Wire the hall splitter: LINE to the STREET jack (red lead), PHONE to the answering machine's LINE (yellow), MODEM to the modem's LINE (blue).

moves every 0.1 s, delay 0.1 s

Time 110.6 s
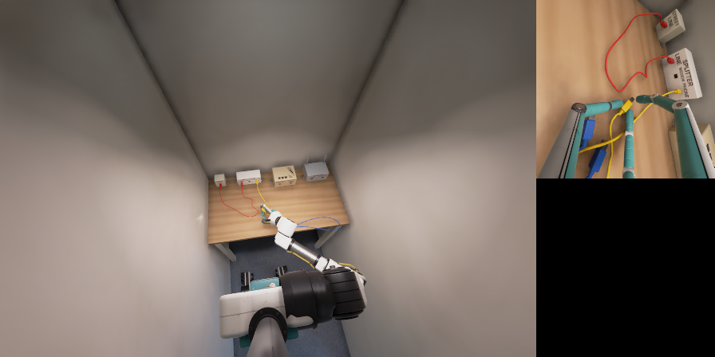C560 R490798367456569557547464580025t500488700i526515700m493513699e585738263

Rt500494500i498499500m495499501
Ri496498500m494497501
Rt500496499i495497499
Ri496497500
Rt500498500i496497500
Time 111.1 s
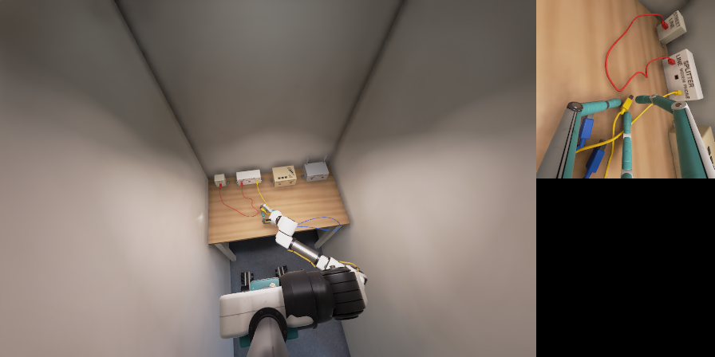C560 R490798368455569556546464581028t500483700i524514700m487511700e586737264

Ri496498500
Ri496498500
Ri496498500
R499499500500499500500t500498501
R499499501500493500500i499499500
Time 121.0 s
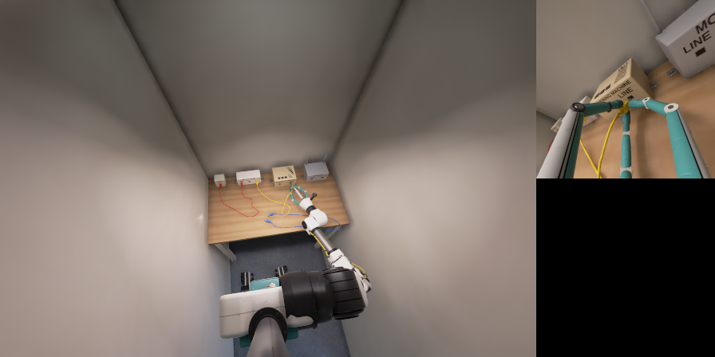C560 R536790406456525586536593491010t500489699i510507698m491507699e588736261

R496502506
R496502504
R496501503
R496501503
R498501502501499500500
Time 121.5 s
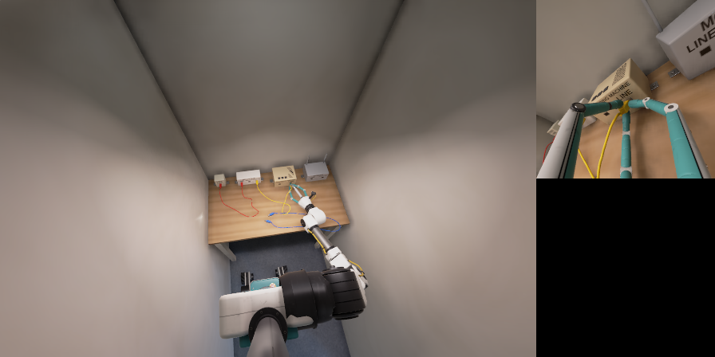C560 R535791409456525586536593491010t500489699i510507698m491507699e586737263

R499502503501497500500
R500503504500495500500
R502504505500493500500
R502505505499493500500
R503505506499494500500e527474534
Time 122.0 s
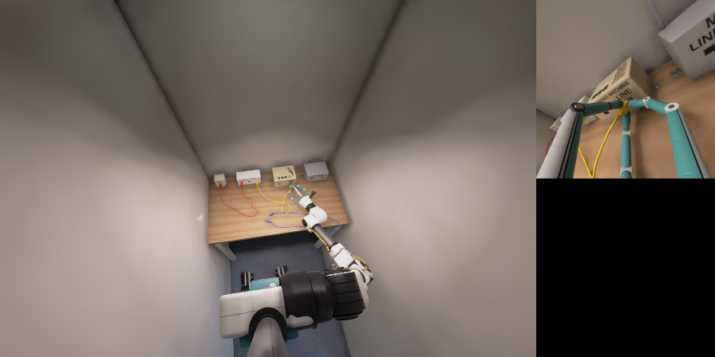C559 R535792410452524584536593494011t500488699i511506697m491507699e591733269

R502504506t499513496i491499498e518480527
R501503506e510487520
R500502505
hold
R500501505
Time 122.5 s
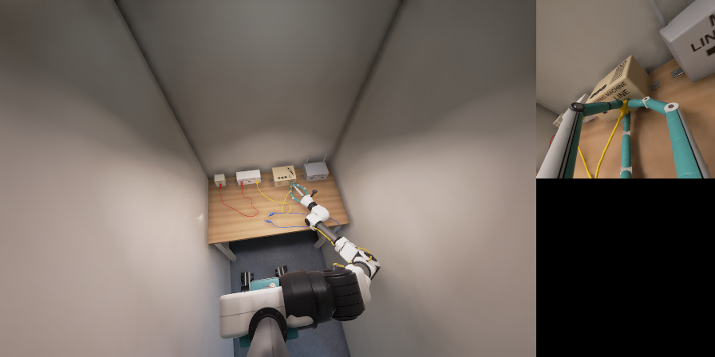C559 R535793411448524582536593495010t500488699i511506697m491507699e597727278

Rt499513496i492500499m517483490
R499501504
hold
hold
R498500501t500507498i496501499m509491496
R498498499500500499500t500501500i499500500m500500501
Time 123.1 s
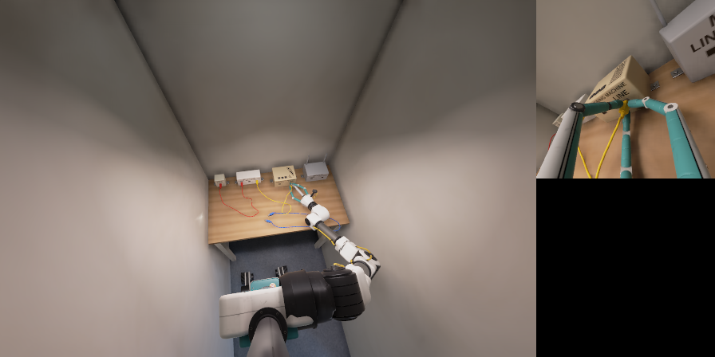C559 R536793412448525582537593495010t500488699i510505698m491507699e597727278

R496498496501501495500t500499500i501501500m499500500
R494497494502502490500t500498500i502501500m499500499
R493497492503504485500t500498500i502501500m499500499
R495496490504505480500t500498500i502501500m498500500
R497497490504506478500t500498500m498500500
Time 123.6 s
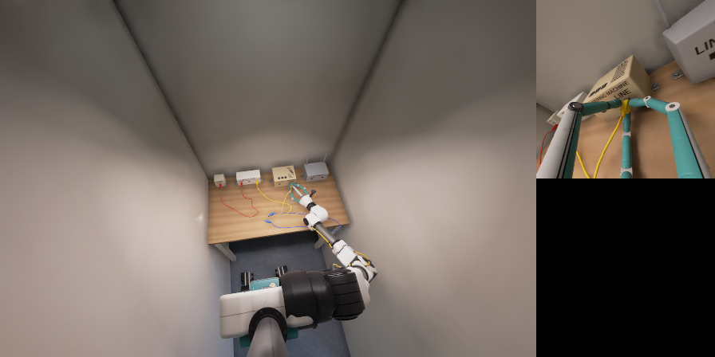C560 R534793410451527583544590496016t500486699i514507698m489509699e592732270

R500498490504507476500t500499500
R501498490504507476500i497498499
R501499490504507476500
R500499490504507476500i497498499
R499499491504507476500i499499500
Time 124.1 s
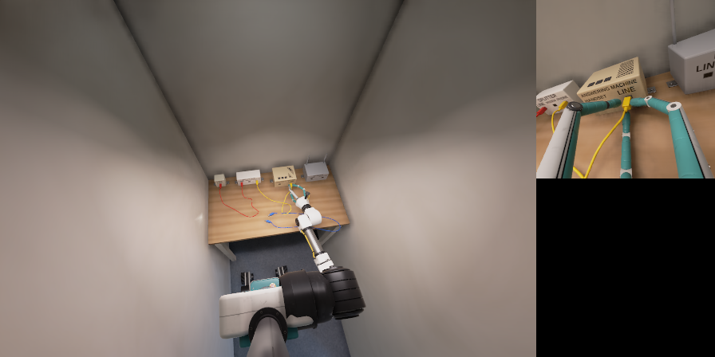C560 R534792407465534587566575497019t500484699i515508698m488509699e567744255

R499499491504507476500m499501500
R499499491504506478500
R499499493503505484500m498501500
Rt500499500i501501501m498500500
Ri502502501
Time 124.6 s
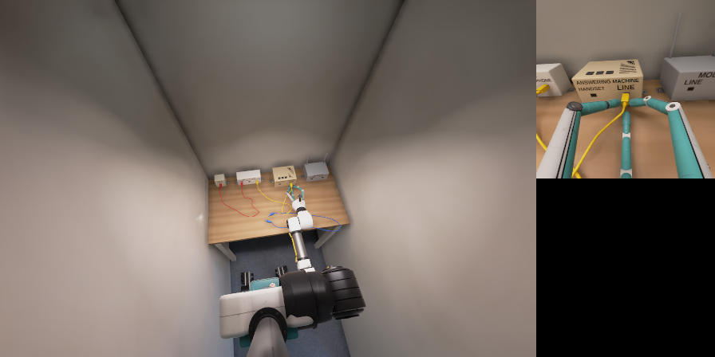C560 R536792405485538591587549494019t500484699i513507698m486510699e544748249

Rt500498500
R499499499
hold
Rt500502500i499499500m502498500
R499498499t500504500i497498500m504497500
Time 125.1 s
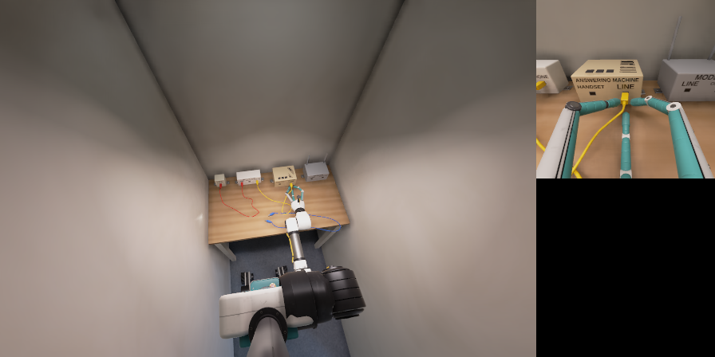C560 R537792404488537592588547493023t500482699i515509699m485509699e540748248

R498498499
Rt500504500i497499500m504498500
Rt500504500i497499500m503498500
R500499500i497498500
R501499502t500501500i499499500
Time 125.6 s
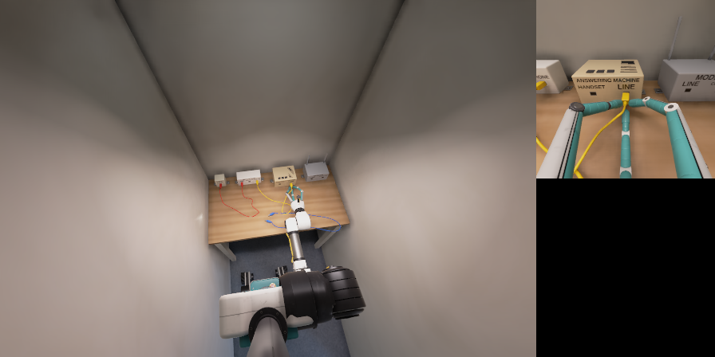C560 R536792404488537592588547493012t500488699i511507699m490506699e540747248

R500499504t500505498i494496498m507496497
R499499506t500510496i488493495m514492494
R498498509t500512496i484491493m516491493
R497498512
R496498514
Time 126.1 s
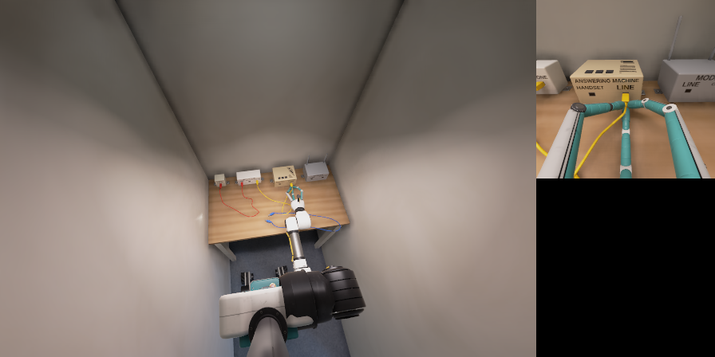C559 R537793406488537592588547493004t500493697i508507698m495504698e540748250

R496498515
R497499513
hold
hold
R497498511
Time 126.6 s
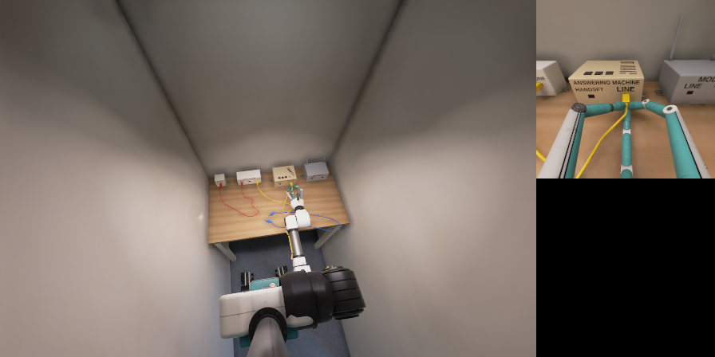C559 R536793409488538592588547492003t500494696i507509698m495506698e539748254

R498498506
R499498501
R500499497
R500499494e507501493
R500499493
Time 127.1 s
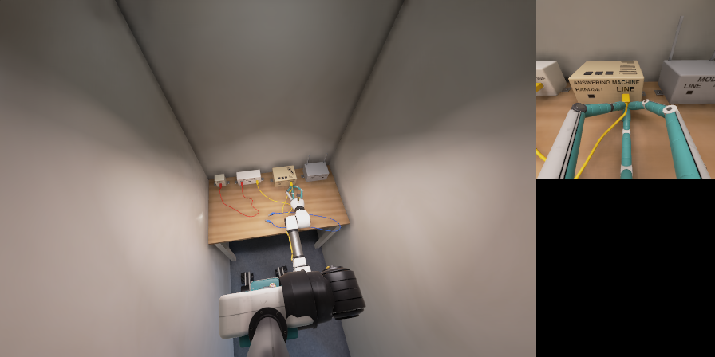C560 R536792407488537592588547493002t500494697i505507698m495505698e539748251

Ri489490495
Rt500509497i490491495
Rt500508497m512492495
Rt500507498i492492496m510493496
Ri493493496m509494496
Rt500506498i494494497m508494496
R499499495t500503499i497496498m504497498
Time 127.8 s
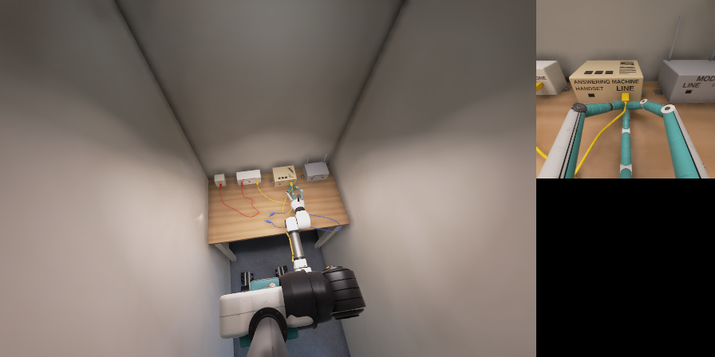C560 R537792405488537592588547493001t500492698i505505698m496504698e541748249

R499499493t500496500i505501500m495502500
R500499489t500491501i510504501m490505501
R502498484t500491501i510504502m488506502
R507497479
R512494474
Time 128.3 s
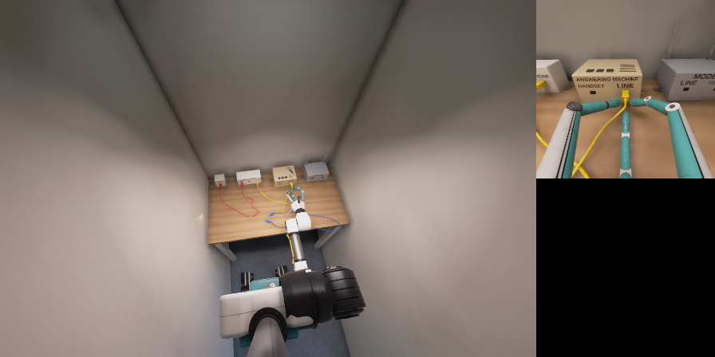C560 R537792403488537592588547493021t500483699i515509699m486508699e541747247

R514481473
R513469475500499499500
R509468483498495494500
R505477490495491488500
R502486496493487483500e556494507
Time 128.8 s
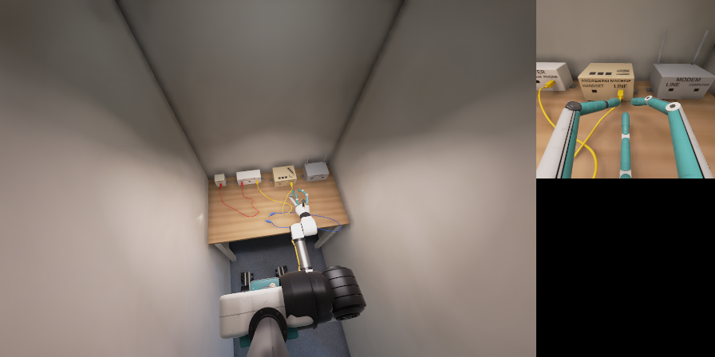C560 R542784394487539591590544494024t500482699i516509700m484509699e548747238

R501491499492485481500e562492515
R501492499491484481500e565489520
R500492499491484482500e564486524
R500493499491483482500
R500493500492483482500
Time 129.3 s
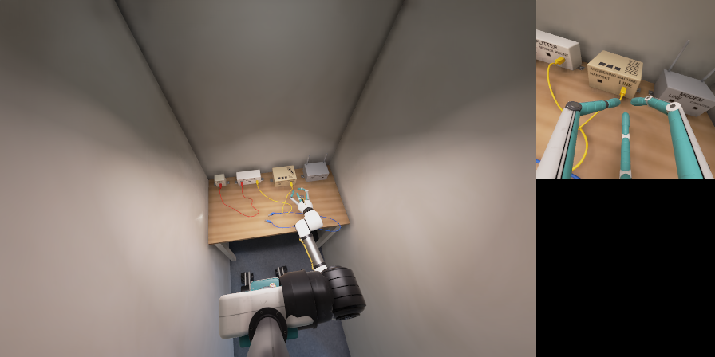C560 R542782393481553583597521509024t500482699i516509700m484509699e569744242

R500493500492482482500
R499493500492482483500
R499493500491481484500
R499493500491481484500
R500493500491480484500
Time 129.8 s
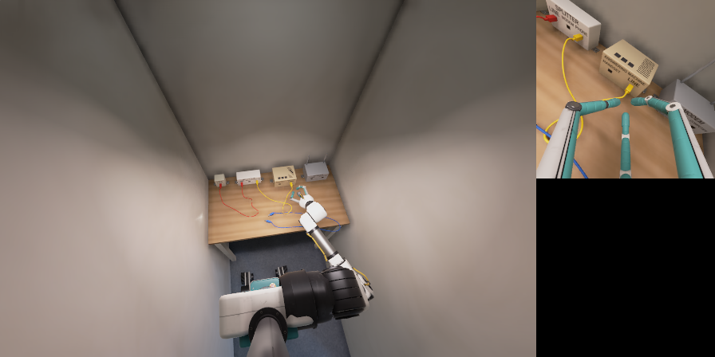C560 R541781392477565573596502529024t500482699i516509700m484509699e589736254

R500493499491480485500
R499493499491480485500
R499494499491480486500
R498494500491479486500
R498494500491479487500e520470539
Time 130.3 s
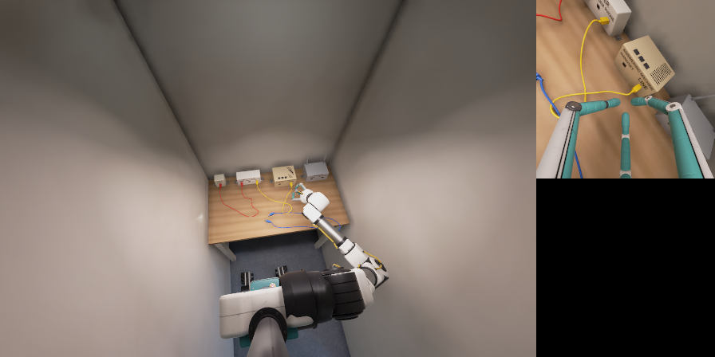C560 R541780392474578558583487554024t500482699i516509700m484509699e603725270

R498494500492478487500
R498495499492478488500
R497495499492478489500
R497495499491478489500
R496495499491477489500
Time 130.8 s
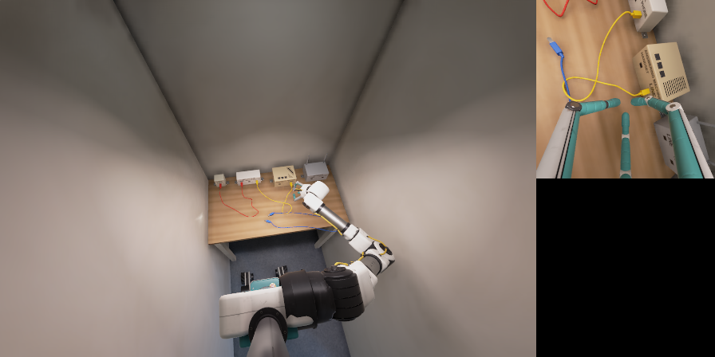C560 R540779390474588539559482579024t500482699i516509700m484509699e608715284

R496495499491477490500
R495496499492477491500
R495496499492477491500
R494496498492476492500
R494497498492476492500
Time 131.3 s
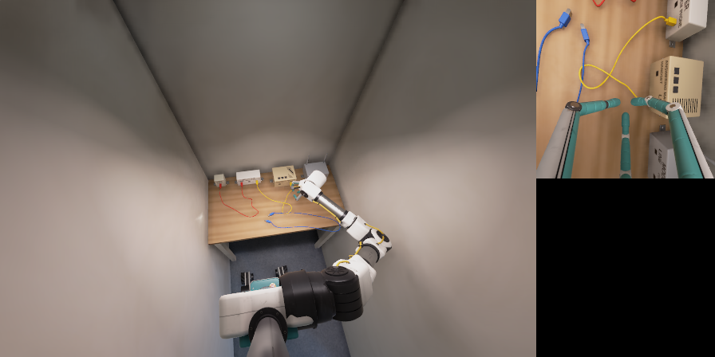C560 R539779389477595521529486595024t500482699i516509700m484509699e606710295

R493497497492476493500
R493497497493476494500
R492498496493475495500
R492498496493475495500
R491499495493475496500
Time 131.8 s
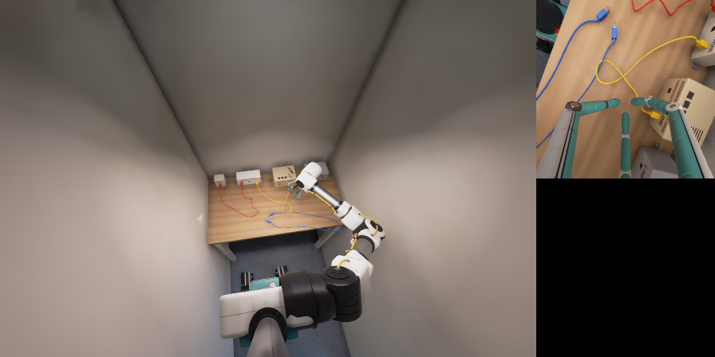C560 R537778387481598505495494600024t500482699i516509700m484509699e601706305

R491499495494475496500
R491499494494475498500
R489499493494475499500
R489500493495475500500
R488501492495474501500
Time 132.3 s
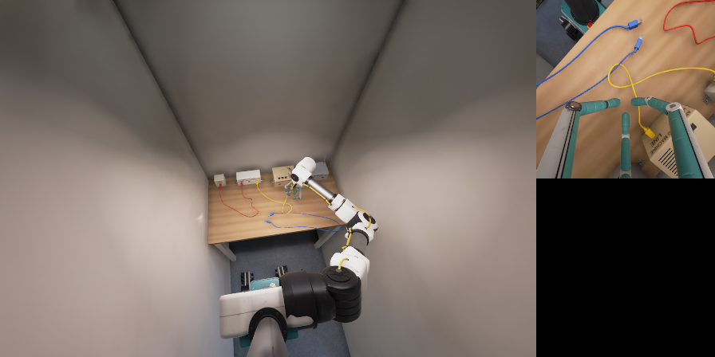C560 R534778385485599492465502594024t500482699i516509700m484509699e594704313

R487502491496474502500
R487503490496475504500
R486503489497475506500
R485504488497476508500
R485505487497477511500
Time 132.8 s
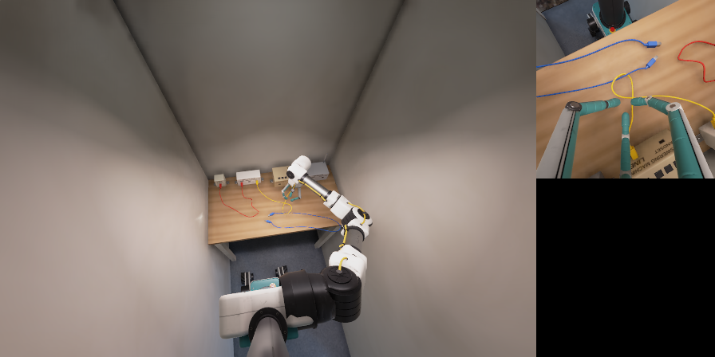C560 R530780381486597481435506576024t500482699i516509700m484509699e590704317

R484506486497479513500
R485508485497482517500
R485509485496485520500
R487510486495489522500
R488510489495493524500
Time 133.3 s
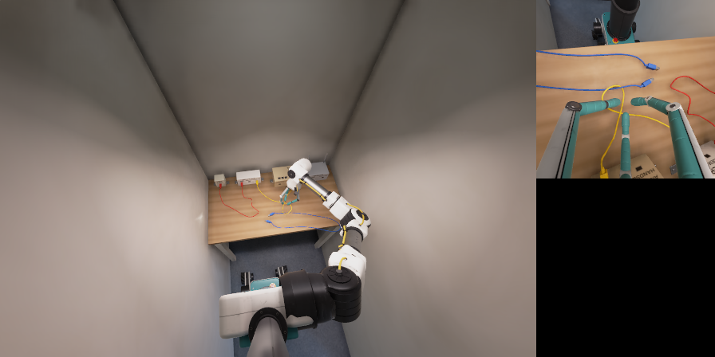C560 R523783375475593472417494555024t500482699i516509700m484509699e589705316

R490510490494498525500
R492510491493501525500
R494510492492504524500
R495511494491506524500
R496511495491508523500
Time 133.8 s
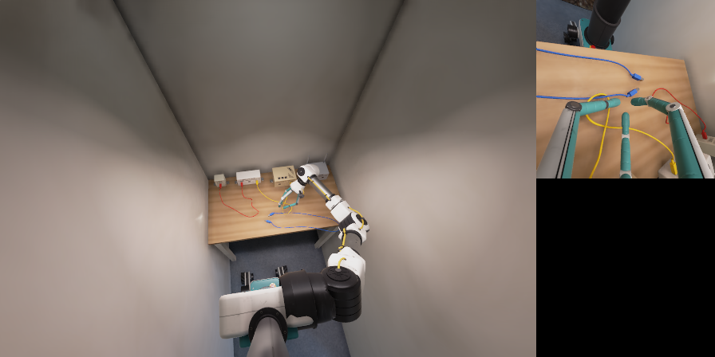C560 R518786371448577463420471553024t500482699i516509700m484509699e588709313

R497510495491508522500
R498507496493506516500
hold
R498500498
hold
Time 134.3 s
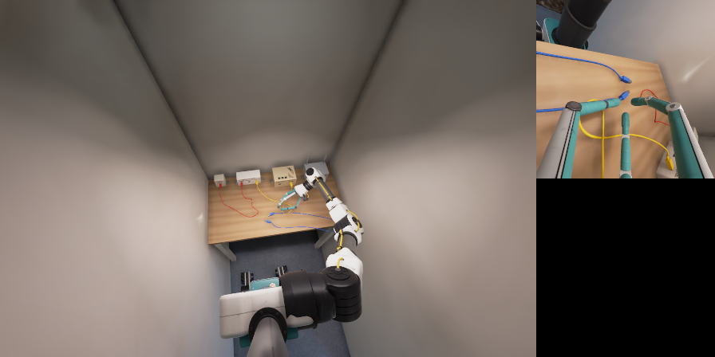C560 R515789369427556461435458563024t500482699i516509700m484509699e584714312

hold
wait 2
R486502491
R474506484500501499500e502507491
R464513478e499511488
R464517478500502499500e496512488
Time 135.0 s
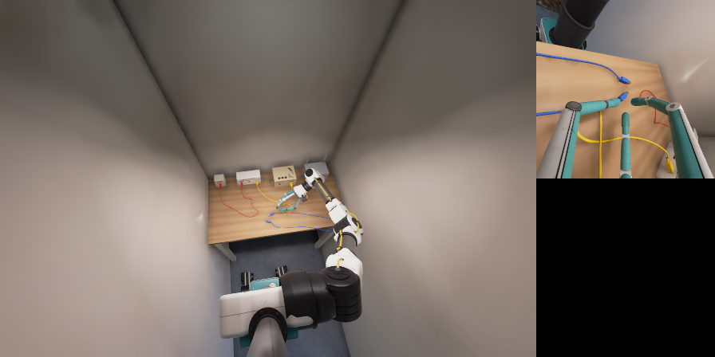C560 R512789368427556461435458564024t500482699i516509700m484509699e583715311

R473519483
R485518490
R494515495
R498510498
R499505499
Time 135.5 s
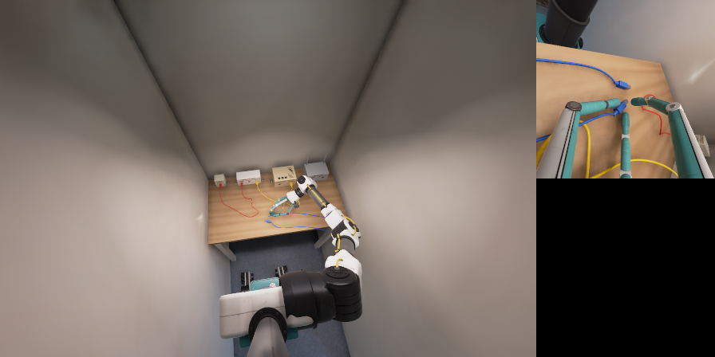C560 R503797362426556462436459565024t500482699i516509700m484509699e581719308

hold
hold
hold
Rt500503501i504503499m503498501
Rt500505500m507496498
Rt500505500i505503500m508496498
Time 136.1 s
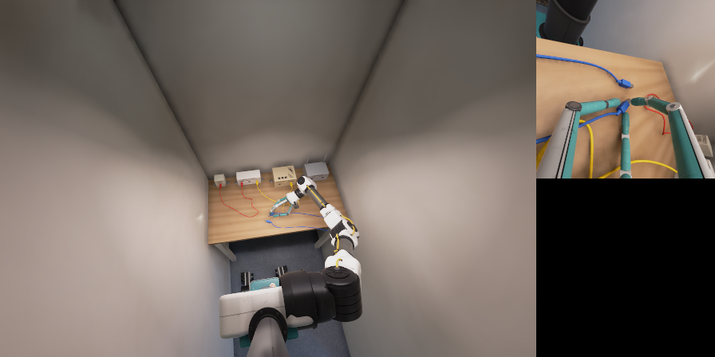C560 R503798362426556463436459565024t500482700i517510700m484509700e580719308

Rt500506499i506503500m508496497
Rt500506499m507496498
Rm506494498
hold
Rm503493498
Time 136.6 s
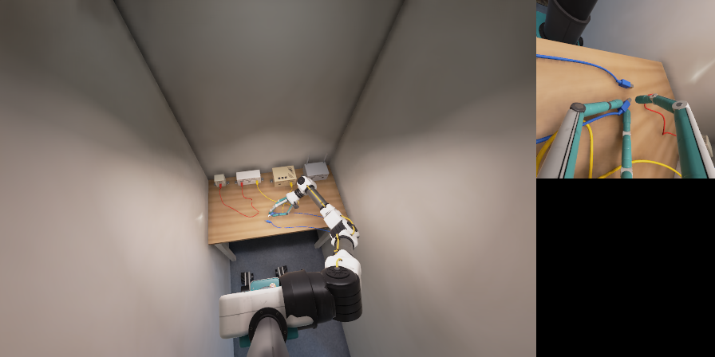C560 R503798362426556463436459565022t500487700i524514699m492507698e580719308

hold
Rt500505499m503494498
hold
hold
R499497499t500502499i496498500m497500501
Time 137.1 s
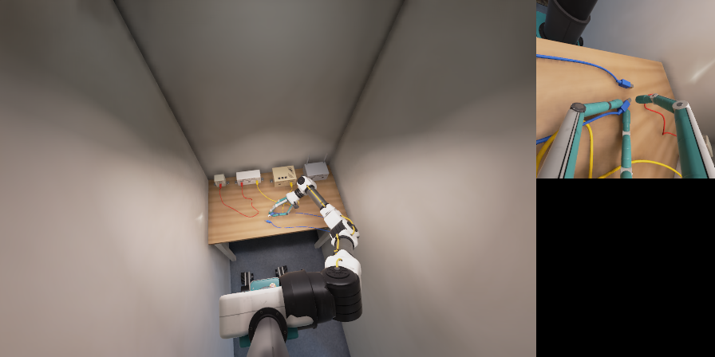C560 R503798362426556463436459565022t500487700i525514699m491507699e580719308

R499496499i491495500
R499494499i490494500
R499492498i490494500
R499488498i495497500
R500484498t500506498i496498498m507495497
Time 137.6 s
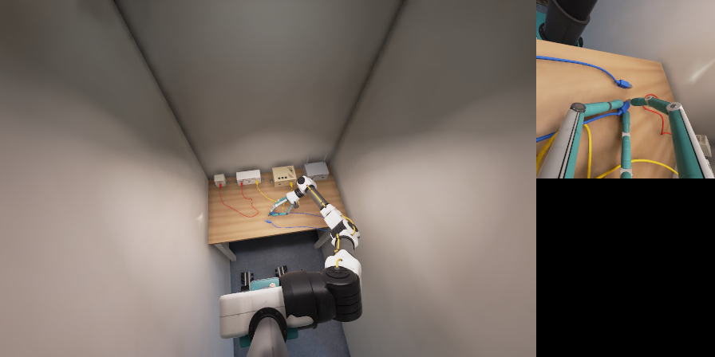C560 R503797362426556463436459565017t500488700i516509699m488508700e581719308

R500480499t500511496i492495496m514491494
R500478499t500514494i488493494m518489492
R499483499t500513495m516487493
R499489499t500513495m514485493
Rt500512496m513484493
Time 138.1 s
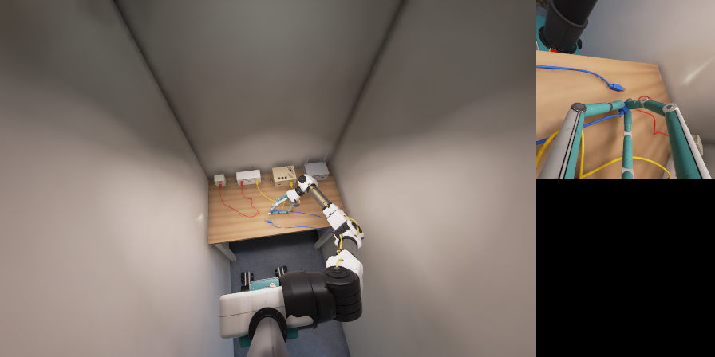C560 R503791362426557463436459565006t500491698i506503696m492510698e585718307

Rt500508498i499500500m508486496
Rm507486496
hold
Rt500510497i498500500m508486496
hold
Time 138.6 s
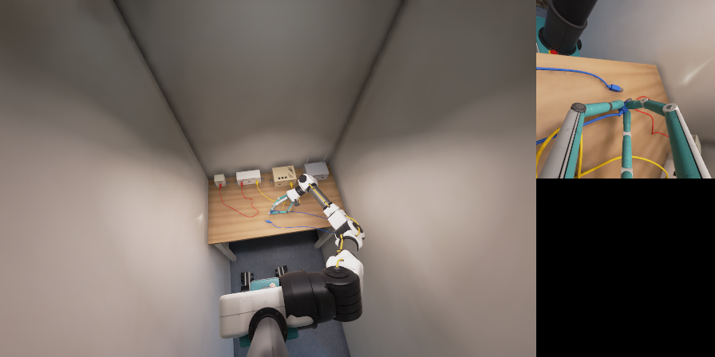C560 R503790362426556463436459565007t500490699i506503696m491508699e585717307

hold
Rt500511496i498499499m511486494
R499499498500501501500m512485494
R500498498496506503500i497499499
R500497497492512505500m512484493
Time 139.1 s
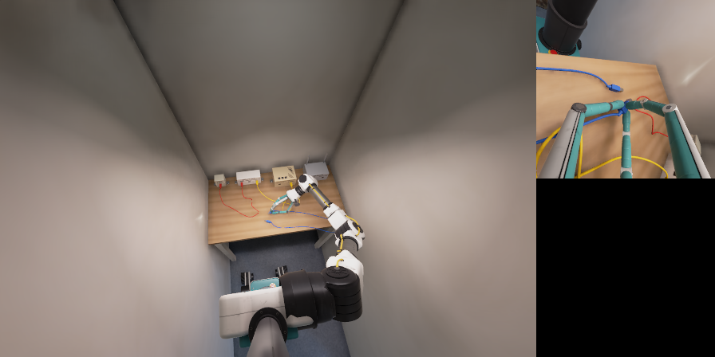C560 R503790362426556463436459565007t500490699i505504696m490508699e585717307

R500496497488516507500t500512496
R499495496487518509500i498498499
R497494496486519510500i497498499m513483493
R496494496486520510500t500513496
R494493495485520509500
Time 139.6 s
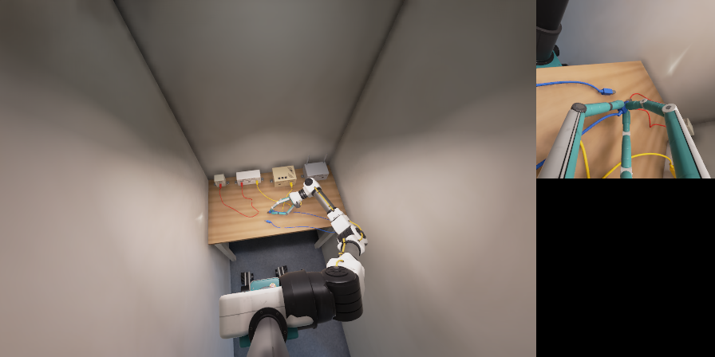C560 R502788362415544471454464581006t500490699i505503696m490508699e588720301

R493493495485519509500e511508476
R491491495485519510500t500513495i497498498m513482492e511508476
R489491494485519510500
R487490494485519510500
R486490494485519510500
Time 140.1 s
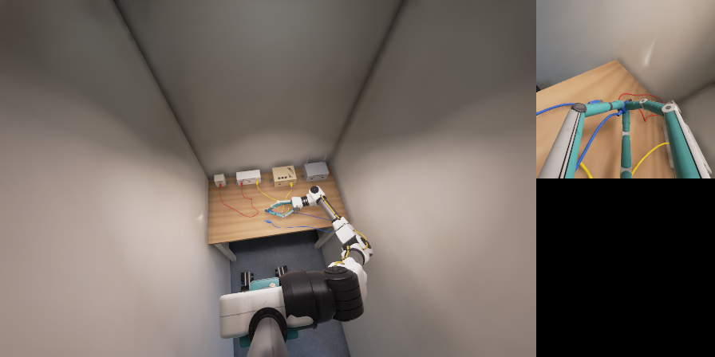C560 R499784362405528488481478596006t500490699i504503695m489507699e593724291

R484489494485518510500
R482489494485518510500i498499500
R479488494485518510500
R477488494484518510500
R475487494484518510500
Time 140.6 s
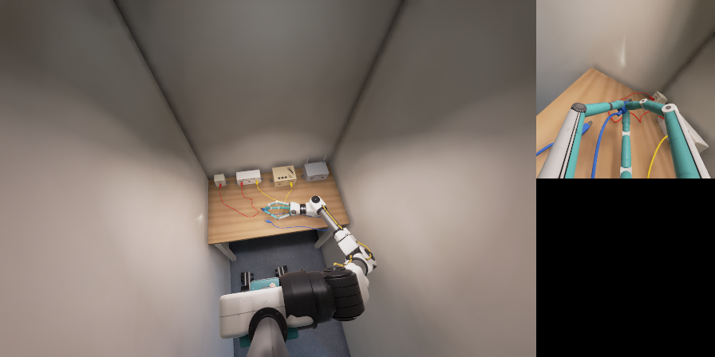C560 R492779362401515507507498600006t500490699i504503696m489507699e595727280

R473486496484518511500
R471486497484517511500
R469486498483517511500
R467486499483516510500i499499499m514481492e494507485
R466487501482516510500
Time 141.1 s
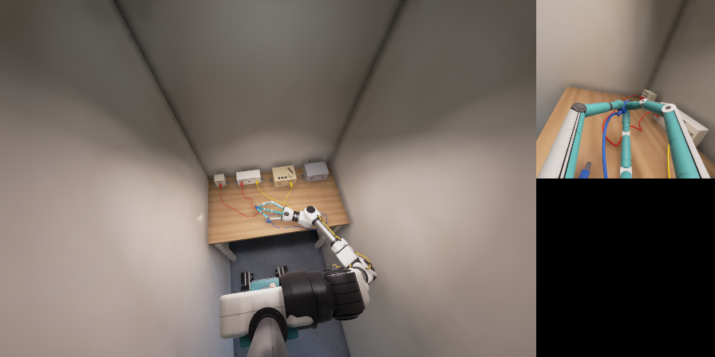C560 R482774362404505528529522593006t500490699i504503696m489507699e593731270

R465488505482516509500
R464490509481515509500
R464492514481514509500
R467495520480514509500
R472501527479513508500t499514495i500499500m514482492
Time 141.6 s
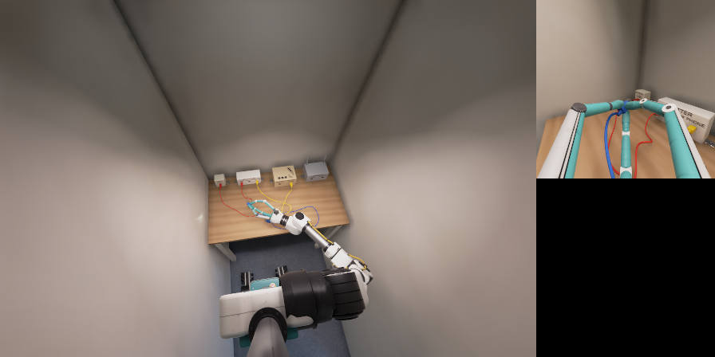C560 R469769366412503546542549577006t500490699i505503695m489507699e590734269

R477507534479513508500t500515495i494496498m518489492
R485514541479513507500
R492519545479514507500
R500523547480514507500
R504525546480515507500
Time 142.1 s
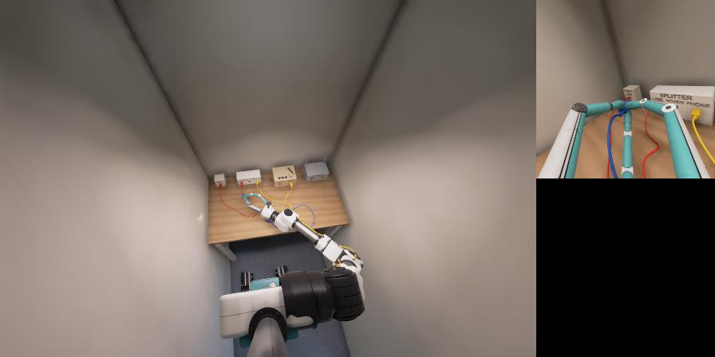C560 R462773381421509560547572551006t500491699i505503696m492510699e583734281

R507525542481516507500t500512496i495497498m514487494
R508524538482517508500t500510497i497498499m512488495
R508521533483517508500
R506518528484518509500
R502514522484518509500e480502508
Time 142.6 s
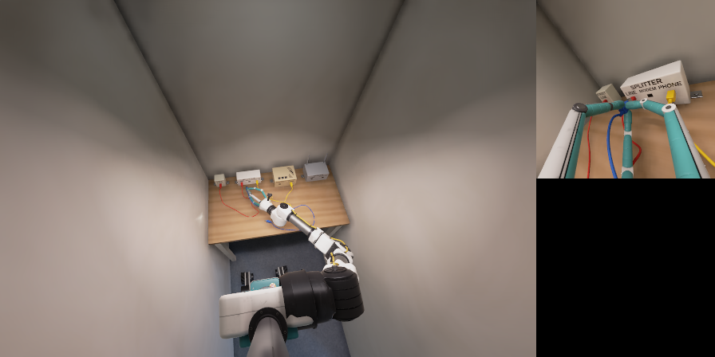C560 R465783397432517571546586524006t500491699i506503696m492510699e575735288

R500512517485518509500e481503506
R499507510490513507500e486502505
R499504505e492501502
Re497500501
R499499500499501500500
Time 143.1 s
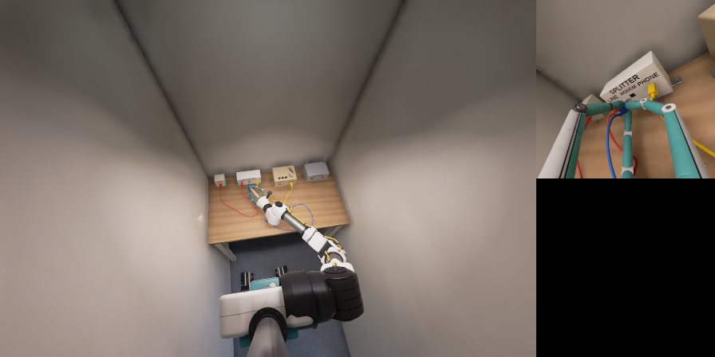C560 R467789406446524581538593498006t500491699i506503696m492510700e568736290

hold
hold
hold
hold
hold
R501498503499504502500
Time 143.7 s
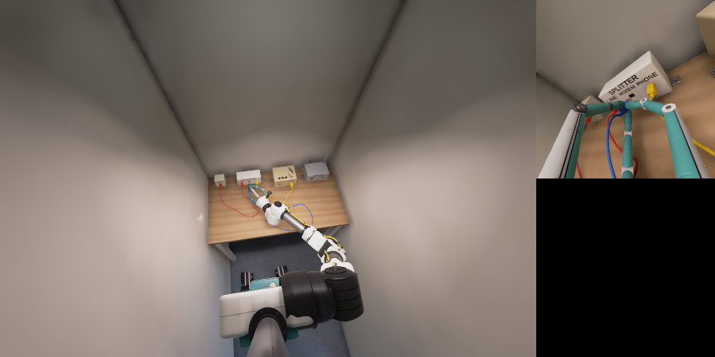C560 R467789406447525581537593496006t500491699i506503696m492510700e568736291

R502498507498507504500
R500499508497507504500
R498500507
R496502505
R496503505
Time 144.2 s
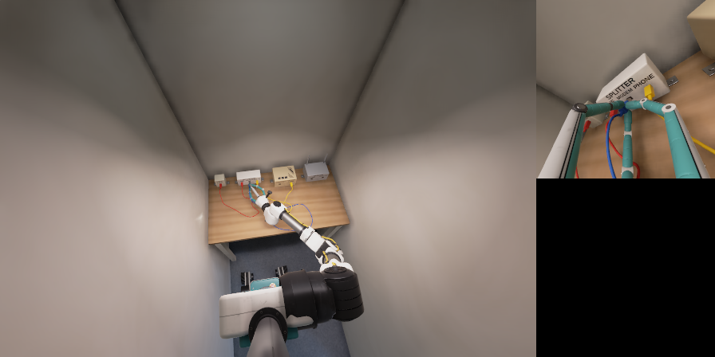C560 R468789408451525583534594492006t500491699i506503696m492510700e565737290

R496502504
R496501504
R498501503501498500500t500513496i494497498m514486494
R501501503501497500500t500514495i493496497m516485493
R502502503500495500500t500515495i492496497m517485492
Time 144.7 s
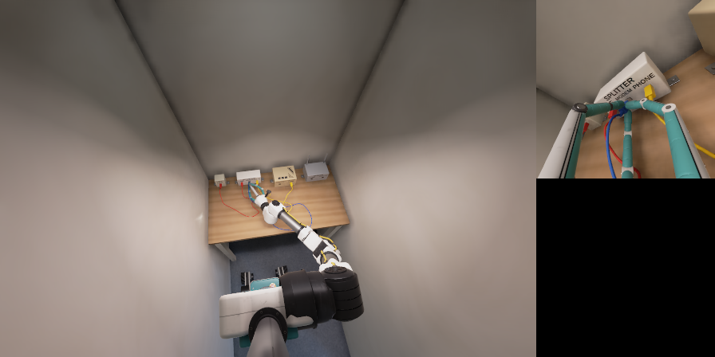C560 R467790410452525584533594491006t500491699i506503696m492510700e563737291

R503503504m516485492
R501503504500501500500t500514495
R499504503500508500500i494497498m515486493
R497503503500513500500t500513495m514486493e467517475
R497503503500515500500i495498498
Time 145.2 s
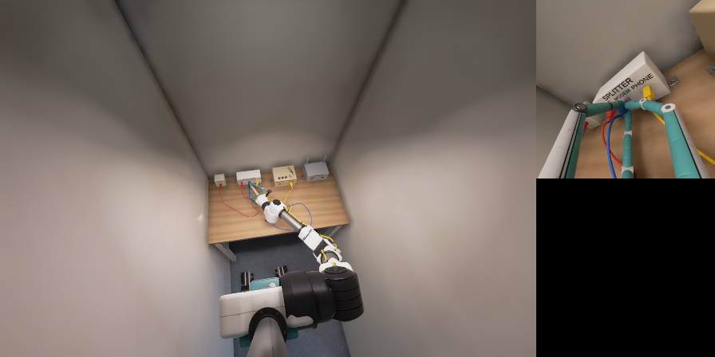C560 R467791411451525583533594492005t500491699i505502696m493510700e562737292

R498503504500513500500t500513496
R499502505500509500500t500514496i493498498m514486493
R500502505500506500500t500515495i492497497m516485492
hold
Rt500514495m515485492
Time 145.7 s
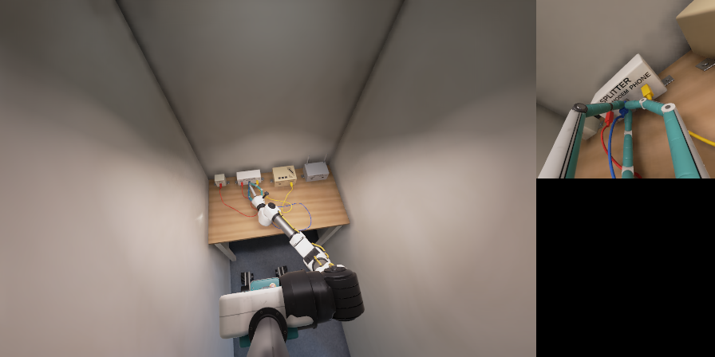C559 R467791413463525589532594487005t500491699i506502696m493511700e552742284

hold
hold
R500500501t500512496i494498498m513487494
R499498499t500503498i501502501m504491497
R498498496500500495500t500494500i508506503m495497499
R497497494501500490500t500491501i510507504m492499500
